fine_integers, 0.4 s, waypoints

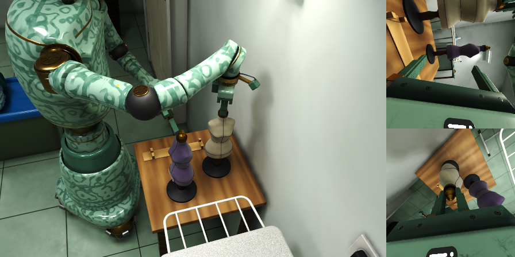R 577 -244 323, 0 -1 -100, -19 -98 1, 24. L 396 -117 128, 35 -94 -2, -32 -14 94, 110. Base. Camera 428 -1039 1093, 4 68 -74, 100 -3 3
57704,-24426,32341,31188,-3020,-15,2398,39594,-11717,12823,16182,30,5490,11000,0,0,0

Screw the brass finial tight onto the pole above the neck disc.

57673,-24498,32083,26096,-17325,-17,11,39616,-11729,12819,16183,30,5490,11000,-8,-2,-1
